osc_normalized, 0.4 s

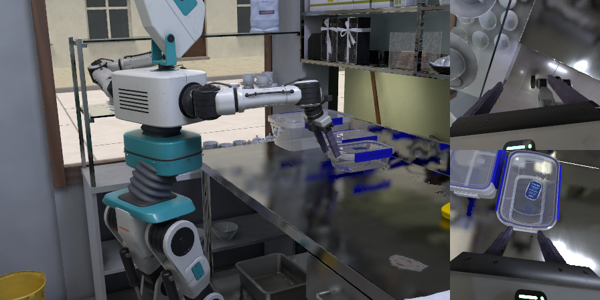R 633 -304 80, 40 -16 -90, -37 -93 0, 70. L 339 329 194, -1 1 -100, 18 -98 -1, 125. Camera -991 -1388 592, 67 70 -25, 71 -70 -3

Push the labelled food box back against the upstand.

[0.292, -0.092, -0.005, -0.028, -0.069, -0.034, -0.09, 0.000, 0.000, 0.000, 0.000, 0.000, 0.000, -0.95]
